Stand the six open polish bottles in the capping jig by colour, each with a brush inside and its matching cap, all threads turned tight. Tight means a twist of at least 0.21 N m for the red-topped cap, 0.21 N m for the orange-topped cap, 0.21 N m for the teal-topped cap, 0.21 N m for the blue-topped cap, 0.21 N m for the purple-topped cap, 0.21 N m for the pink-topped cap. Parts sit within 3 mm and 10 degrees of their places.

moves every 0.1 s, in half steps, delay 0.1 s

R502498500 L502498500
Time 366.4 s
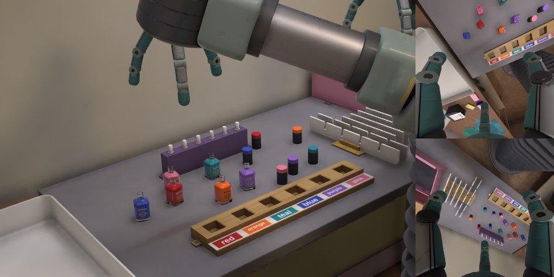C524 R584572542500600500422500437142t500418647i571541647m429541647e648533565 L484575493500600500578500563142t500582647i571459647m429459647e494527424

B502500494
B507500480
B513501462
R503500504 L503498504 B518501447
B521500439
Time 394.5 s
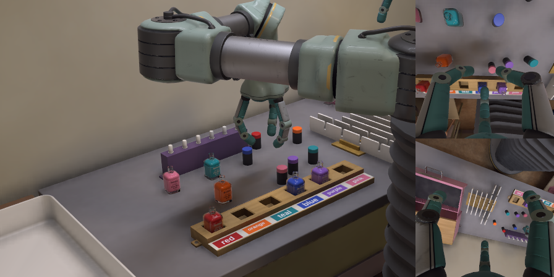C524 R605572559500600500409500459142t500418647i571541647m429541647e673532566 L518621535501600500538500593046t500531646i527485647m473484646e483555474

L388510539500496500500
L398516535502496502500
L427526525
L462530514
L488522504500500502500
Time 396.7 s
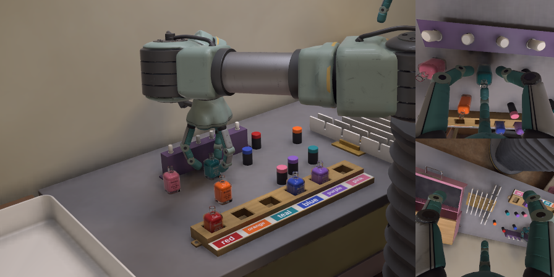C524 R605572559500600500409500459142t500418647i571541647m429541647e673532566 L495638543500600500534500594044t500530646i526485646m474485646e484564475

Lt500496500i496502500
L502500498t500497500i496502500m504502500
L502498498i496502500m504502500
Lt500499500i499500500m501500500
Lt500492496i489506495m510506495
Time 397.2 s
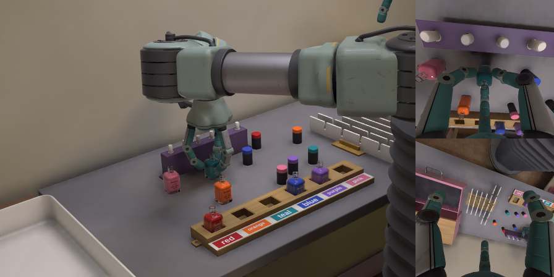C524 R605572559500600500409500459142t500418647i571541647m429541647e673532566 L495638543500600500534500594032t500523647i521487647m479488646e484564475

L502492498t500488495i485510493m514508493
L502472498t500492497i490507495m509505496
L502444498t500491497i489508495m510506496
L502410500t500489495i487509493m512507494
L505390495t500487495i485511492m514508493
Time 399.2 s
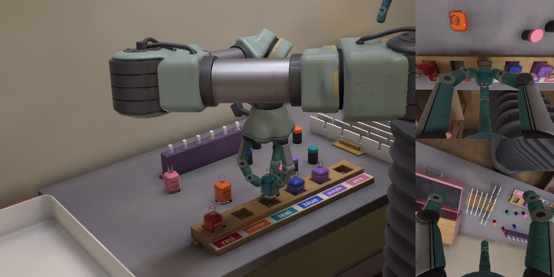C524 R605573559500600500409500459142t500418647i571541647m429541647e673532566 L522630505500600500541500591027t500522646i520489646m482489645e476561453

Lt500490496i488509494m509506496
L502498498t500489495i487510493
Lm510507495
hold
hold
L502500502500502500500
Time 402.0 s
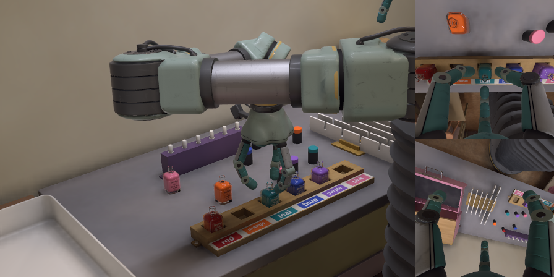C524 R605572559500600500409500459142t500418647i571541647m429541647e673532566 L521628506500600500543500590044t500530646i526485646m475485646e476560452

L427462539i501499501
L408488550
L408504550500498500500
L429516539
L455520525
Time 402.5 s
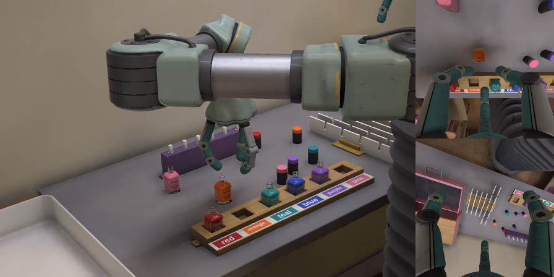C524 R605572559500600500409500459142t500418647i571541647m429541647e673532566 L503625516501600500542500591047t500531647i527484647m473484646e476557451

L481516509
hold
hold
hold
hold
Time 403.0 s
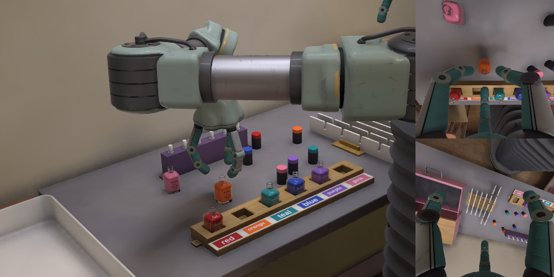C524 R605572559500600500409500459142t500418647i571541647m429541647e673532566 L500627517500600500542500591047t500531647i527484647m473484646e476558451

L502508500
L502522500
L502542500
L502552500
L502544498
L502526498
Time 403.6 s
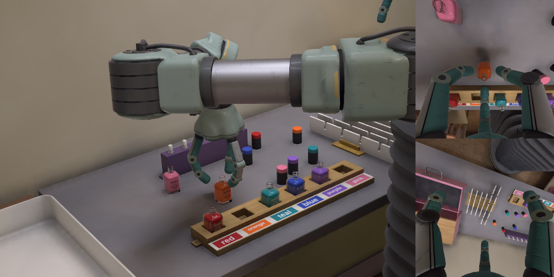C524 R605572559500600500409500459142t500418647i571541647m429541647e673532566 L500635517500600500542500591047t500531647i527484647m473484646e476563452

hold
L504500499
hold
hold
hold
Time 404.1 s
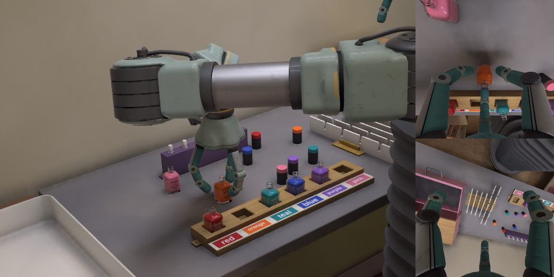C524 R605572559500600500409500459142t500418647i571541647m429541647e673532566 L500638517500600500542500591047t500531647i527484647m473484646e476564452

L502498498t500495500i496502500m503502500
L502500498i495503500m504502500
Lt500494500i495503500m504502500
Lt500494500i495503500m504502500
Li496503500m504502500
Lm504502500
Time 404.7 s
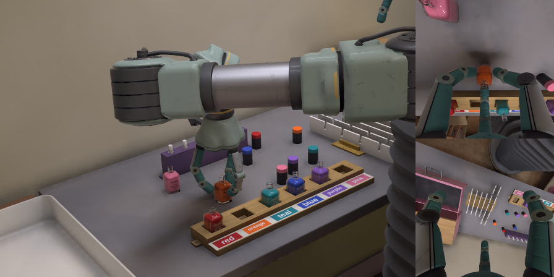C524 R605572559500600500409500459142t500418647i571541647m429541647e673532566 L500638517500600500542500591033t500524647i521487647m478487646e476564452

Lt500495498i493504497m505503498
L502494500t500491496i489507494m509505496
L502474500t500493497i491506496m506504497
L502448500i493506496
L502416500
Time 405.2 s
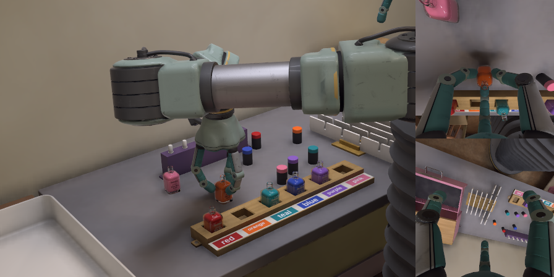C524 R605572559500600500409500459142t500418647i571541647m429541647e673532566 L500637517500600500542500591028t500522646i519488646m481489645e476563452

L505400493
L514408470t500492497i492507496m507504497
L525434440t500491496i490508495m508505496
L537468408t500490496i489509495m509505496
L541494395500498500500
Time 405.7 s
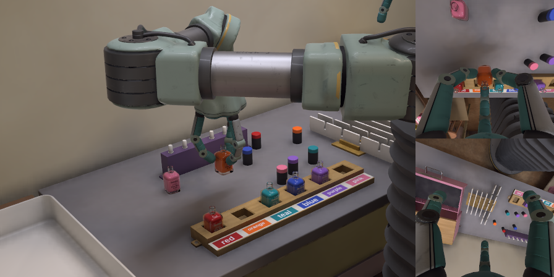C524 R605572559500600500409500459142t500418647i571541647m429541647e673532566 L503618511500600500542500591028t500522646i519488646m482489645e475555444

L537524410i489509494m509505496
L527548437
L515558467
L508552487
L504534497t500492497i492508496m507504497e499508508
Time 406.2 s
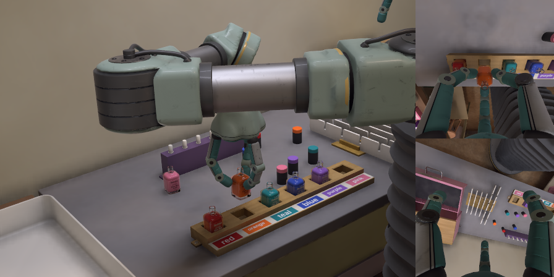C524 R605572559500600500409500459142t500418647i571541647m429541647e673532566 L509626495500600500541500591027t500522646i519488646m482489645e475560434

Lt500494497i494507497m505502498
L502502500
Lm504503498
Lt500492497i492507496m505504498
Lt500491497i490508495m507504497
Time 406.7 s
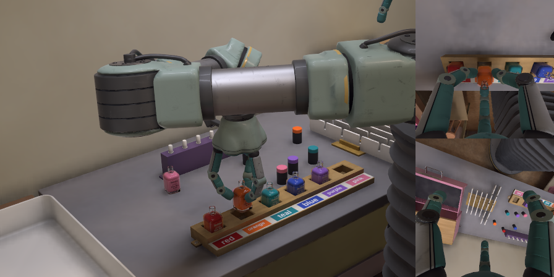C524 R605572559500600500409500459142t500418647i571541647m429541647e673532566 L509630495500600500541500591028t500522646i520489646m482489645e475560434

Lt500490496m508504496
hold
Lm507504497
Lt500491496m506504497
hold
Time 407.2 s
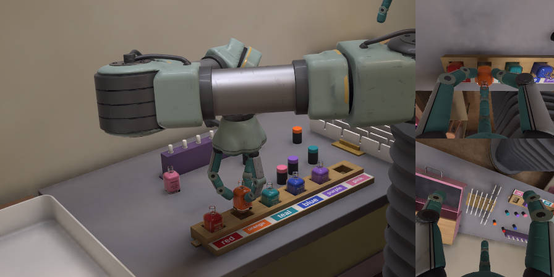C524 R605572559500600500409500459142t500418647i571541647m429541647e673532566 L509630495500600500541500591028t500522646i520489646m482489645e475560434

hold
L502502500500502500500
L500506498500506500500
L500514498i489509494m507505497
L502520498
L504524499
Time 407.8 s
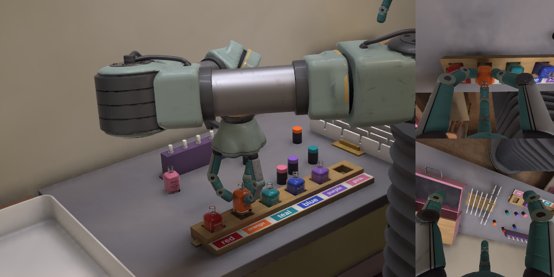C524 R605572559500600500409500459142t500418647i571541647m429541647e673532566 L508632495500600500543500590028t500522646i520489646m482489645e475561434

L504524499
L502518500
L502512498
L502506498
Lt500488495i487510493m509506495
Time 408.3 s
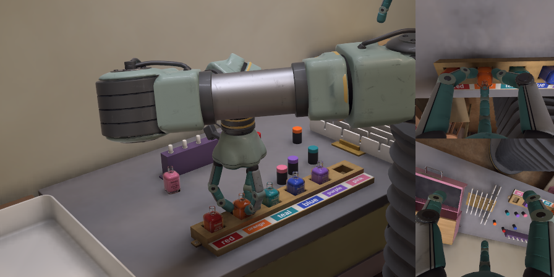C524 R605572559500600500409500459142t500418647i571541647m429541647e673532566 L508637495500600500543500590028t500522646i519489646m482490645e475563435

Lt500487494i486511492m511507494
Lt500485493i484513490m513508493
Li483513490m513508493
Lt500488495i487510493m510506495
L502496500t500496499i495503499m504502499
Lt500501500i501500500m499500500
Lt500502500i502499500m498499500
L502492500t500503500i503499500m497499500
L502474500t500504500i503498500m497498500
L502448500t500506500i505497500m495497501
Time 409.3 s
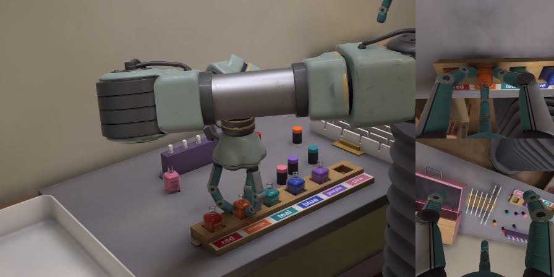C524 R605572559500600500409500459142t500418647i571541647m429541647e673532566 L508636495500600500543500590033t500525646i522487646m480488645e475562435

L497428505m495497501
L488420514i503498500m495497501
L461436540500504500500
L437456566500506500500t500501500
L420478585500508500500i501500500
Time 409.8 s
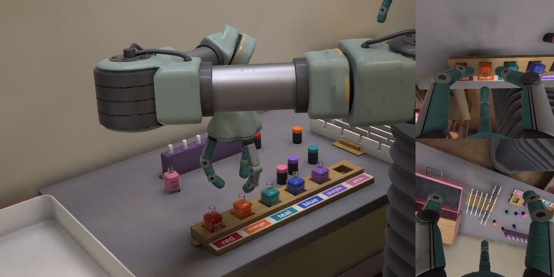C524 R605572559500600500409500459142t500418647i571541647m429541647e673532566 L504622499500600500544499590045t500531646i526484646m474485646e475557437

L412488592500508500500
L411496592500508502500
L411500592500508502500e512488579
L414508590500508502500
L421514582500508502500
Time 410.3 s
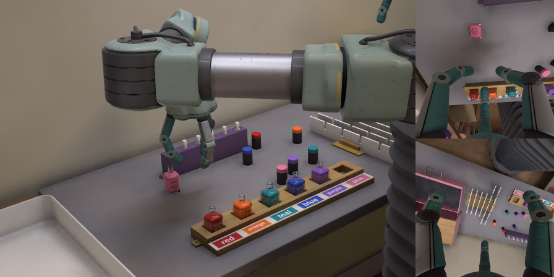C524 R605572559500600500409500459142t500418647i571541647m429541647e673532566 L484621520501600500550500587046t500531646i527484646m473485646e476554452

L444526559
L468532533
L487526510
hold
hold
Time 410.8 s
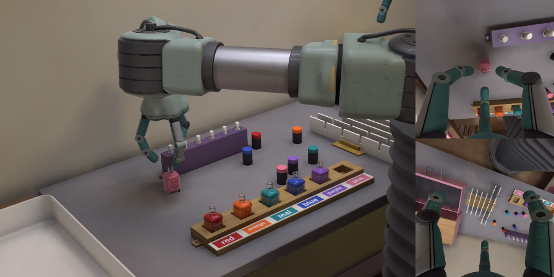C524 R605572559500600500409500459142t500418647i571541647m429541647e673532566 L474627531500600499553500585046t500531646i527484646m473485646e478557461

hold
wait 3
L504496499
hold
hold
L504508499
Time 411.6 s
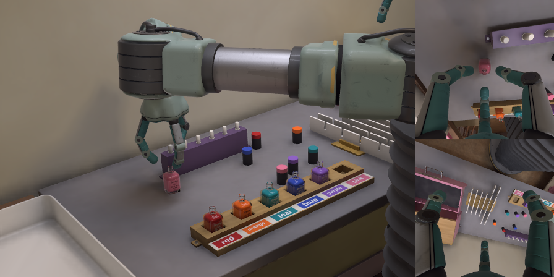C524 R605572559500600500409500459142t500418647i571541647m429541647e673532566 L474627531500600500552500585046t500531646i527484646m473485646e478557461

L504522499500498500500
L504542499
L504550499
L504544497
L502524498
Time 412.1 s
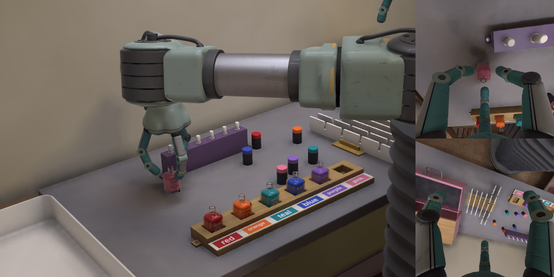C524 R605572559500600500409500459142t500418647i571541647m429541647e673532566 L474636531500600499552500586046t500531646i527484646m473485646e479562462

L502508498
hold
hold
hold
Lt500497500i497502500m503502500
L502498500t500491500i496502500m508505500
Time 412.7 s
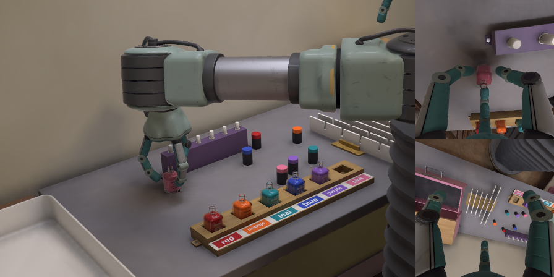C524 R605572559500600500409500459142t500418647i571541647m429541647e673532566 L474638531500600500552500586045t500531646i527485646m474485646e479562462

Lt500494500i496502500m504502500
Lt500496500i496502500m504502500
Lt500497500i496502500m503502500
Li496502500
Lt500494498i492505497m508505497
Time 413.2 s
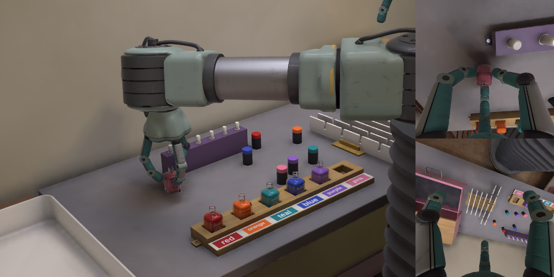C524 R605572559500600500409500459142t500418647i571541647m429541647e673532566 L474638531500600500552500586031t500523646i521487647m480489646e479562462

L502494498t500487495i484510492m516509492
L502474498t500487494i484510491m516509491
L502448498t500490496i487508494m512507494
L504414499t500492496i489507494m510505495
L508394499i490506495m509505496
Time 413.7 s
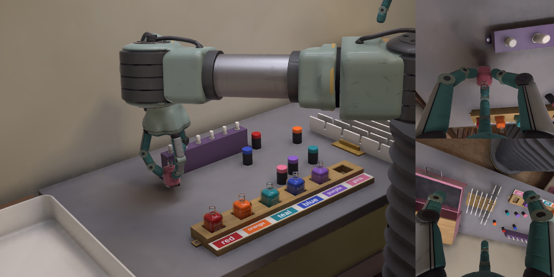C524 R605572559500600500409500459142t500418647i571541647m429541647e673532566 L474631531500600500552500586027t500522646i520488646m482490645e478559461

L526402500t500491496i489507495m510505495
L553428500500498500500t500489495i486509493m513507493
L587458501t500487494i483510491m516509492
L611476502500496500500t500486494i483511491
L628484503500496500500m516509492
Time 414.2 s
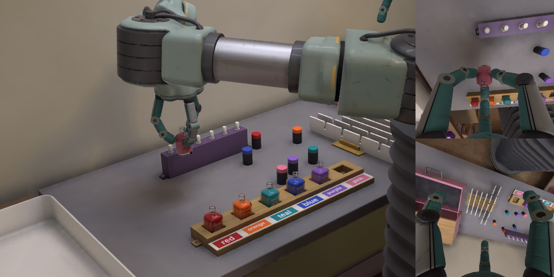C524 R605572559500600500409500459142t500418647i571541647m429541647e673532566 L487616531500600500551500586027t500521645i520488646m482490645e479551461

L630488503500494500500
L630492503
L630494503500494500500
L632496503500494498500
L632496503500494498500
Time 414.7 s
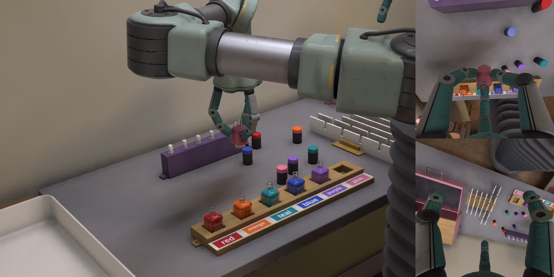C524 R605572559500600500409500459142t500418647i571541647m429541647e673532566 L516615532500600500547500588027t500521645i520489646m483490645e482552470

L630498501500494498500
L630500503
L630502501500494500500
L630504503
L626508502500494500500
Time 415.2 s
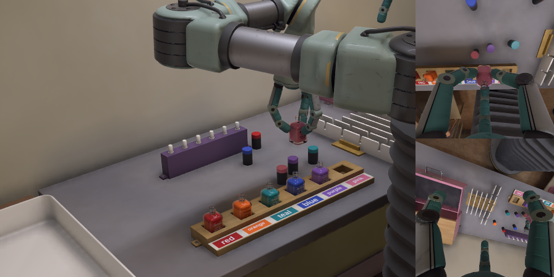C524 R605572559500600500409500459142t500418647i571541647m429541647e673532566 L545615533500600500543500590027t500521645i520489646m483490645e492554488

L620516503
L589536501
L554554498
L522562497
L506556497
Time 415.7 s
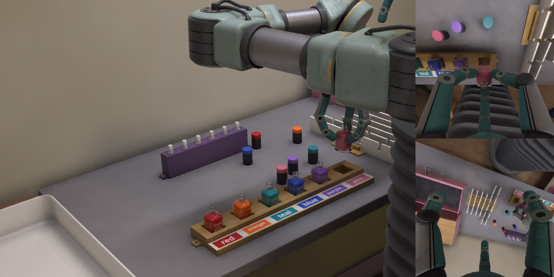C524 R606572560500600500409500459142t500418647i571541647m429541647e673532566 L563625534500600500542500591027t500521645i520489646m483490645e502561500

L500536498t500489495i486509493m512507494
L500518498t500492497i489508495m509506496
hold
Lt500491496
Lt500491496
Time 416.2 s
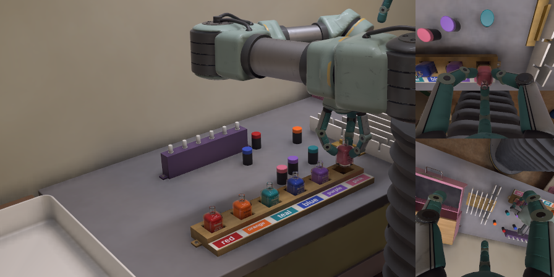C524 R606572559500600500409500459142t500418647i571541647m429541647e673532566 L563630534500600500542500591027t500522646i520489646m482490646e502564500

hold
hold
hold
L500498498
L497498496
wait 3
L500500498
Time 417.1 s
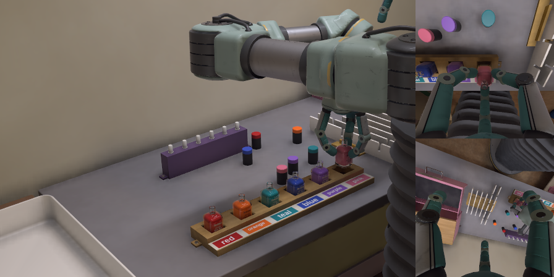C524 R606572559500600500409500459142t500418647i571541647m429541647e673532566 L563630533500600500542500591027t500522646i520489646m482490646e502564500

L498506498
L498514498
L500522498
L500524498
L500524498
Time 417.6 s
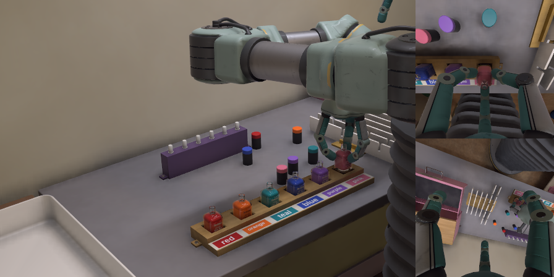C524 R606572559500600500409500459142t500418647i571541647m429541647e673532566 L563634533500600500542500591027t500522646i520489646m482490646e502567499

L500520498t500490496i488509494m511506495
L502514498t500488495i486510493m512507494
Lt500487494i484511492m514508493
hold
hold
Lt500494498i492505497m507504497
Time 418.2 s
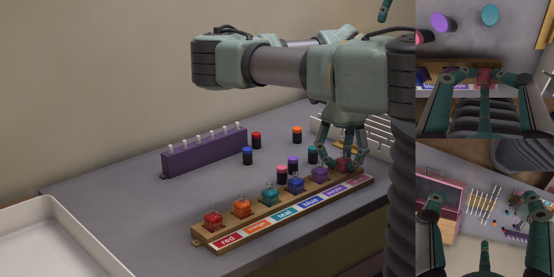C524 R606572559500600500409500459142t500418647i571541647m429541647e673532566 L563637533500600500542500591028t500522646i521488646m482490646e502569499

Lt500500501i499500500m500500501
L500498498t500502500i501499500m499499500
L500494498t500503500i502499500m498499500
L500480498t500503499i503499499m497498499
L500464498t500506500i505497500m493496500
L502454498
L502456498t500504501m495497501
L500470498
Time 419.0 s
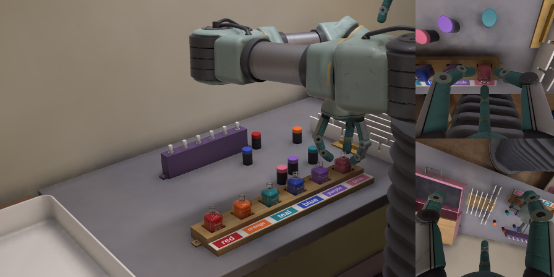C524 R606572559500600500409500459142t500418647i571541647m429541647e673532566 L563631533500600500542500591043t500529646i526485646m475486646e502564499

Lt500502500
Lt500501500
hold
hold
L496478499t500492500i494504500m507504500
L484460500t500488500i490505500m510506500
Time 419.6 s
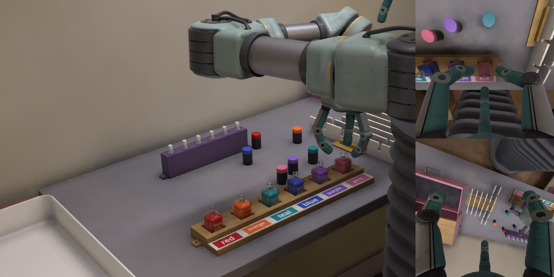C524 R606572559500600500409500459142t500418647i571541647m429541647e673532566 L563629533500600500542500591045t500531647i527485646m474485647e502563499

L449454508500498500500t500489500i490505500
L411466513500496500500t500492497i489506496m511506495
L381478518500494500500t500498500i498501500m502501500
L369484519500494500500t500493498i493504497m508505497
L365488520500492500500t500485493i483510490m517510490
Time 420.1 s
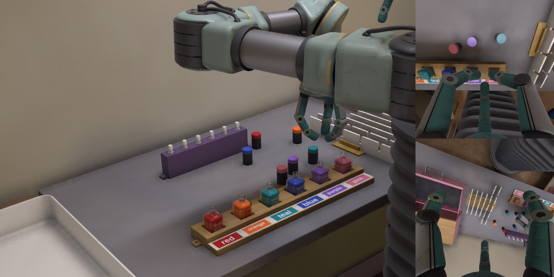C524 R606572559500600500409500459142t500418647i571541647m429541647e673532566 L546621536500600500540500592018t500518646i515491645m486492645e492556489

L366490522500492500500t500498499i498502499m502501499
L368492522500492500500t500508503i508496504m492495504
L368492522500492502500
L368494522500492502500
L368496522500492502500
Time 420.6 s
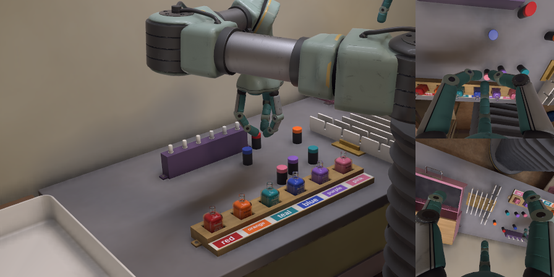C524 R605572559500600500409500459142t500418647i571541647m429541647e673532566 L516620542500600500534500594018t500518646i515492645m486492646e485554477

L368498522502492500500
L370500521502492502500
L369504519500492502500
L376506520500494502500i500500501
L399510517500496502500
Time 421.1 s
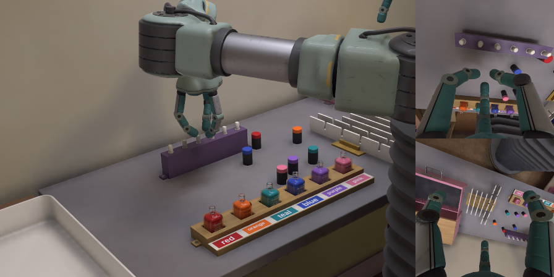C524 R605572559500600500409500459142t500418647i571541647m429541647e673532566 L488620546501600500528500596021t500519646i516491646m484491646e485554476

L431514510
L464512503500498502500
hold
L500500500
hold
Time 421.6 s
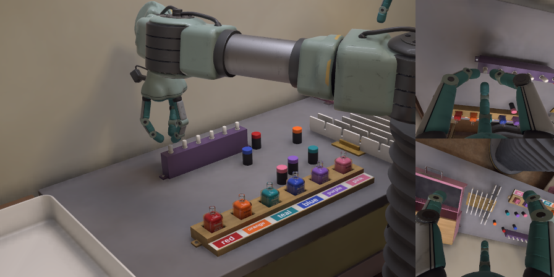C524 R605572559500600500409500459142t500418647i571541647m429541647e673532566 L473623549500600500526500597021t500519646i516491647m484491646e487556480

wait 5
L504496497
hold
hold
L504496497
hold
hold
L504508497
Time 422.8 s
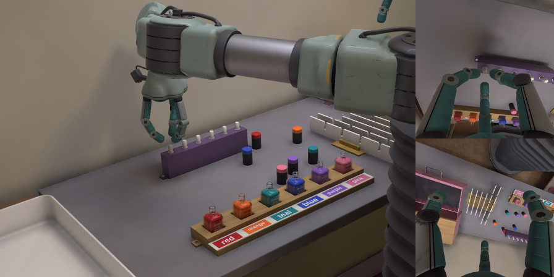C524 R605572559500600500409500459142t500418647i571541647m429541647e673532566 L473623549500600500526500597021t500519646i516491647m484491646e486556480

L504520497
L504530497
L502526500
L502520500
L502512500
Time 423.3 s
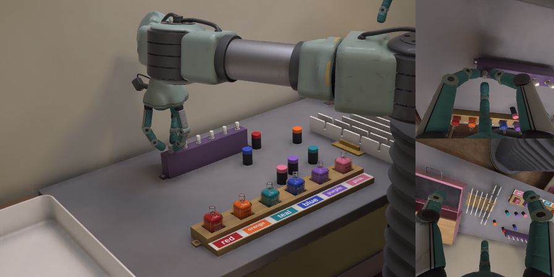C524 R605572559500600500409500459142t500418647i571541647m429541647e673532566 L473629549500600500526500597021t500519646i516491647m484491646e487559480

hold
L504500497
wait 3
L502498498t500496501i495503500m503502501
L502500498
Lt500495500i495503499m504502500
